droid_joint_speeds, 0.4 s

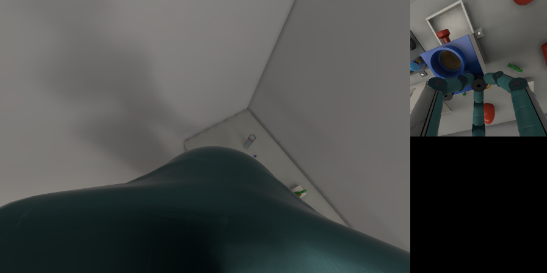R joints 92 23 64 -40 -93 -79, -8 -415 142, 0 -3 -100, 98 -22 0, 20, tips 0 -18 151, 16 9 152, -16 9 152. Torso joints 840. Base. Camera 89 9 962, 42 6 -91, 15 -99 0

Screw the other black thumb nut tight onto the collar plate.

[0.18, 0.51, -0.90, 0.71, -0.60, 1.73, 0.97, 0.000, 0.000, 0.000, 0.000, 0.000, 0.000, 0.000, 0.000, 0.000, 0.000, 0.000, 0.000, 0.000]
